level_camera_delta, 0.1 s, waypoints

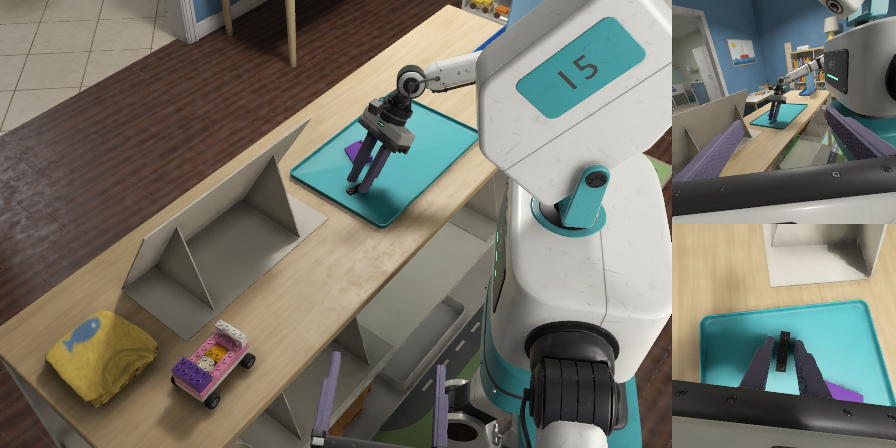R 57 1074 1137, -41 86 -29, -58 0 82, 32. L 72 796 479, 15 7 99, 99 0 -15, 128. Base. Camera 1099, 0 73 68, 100 0 0

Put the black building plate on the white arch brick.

R500503500500499500468 L500500500500500500500 B500500500
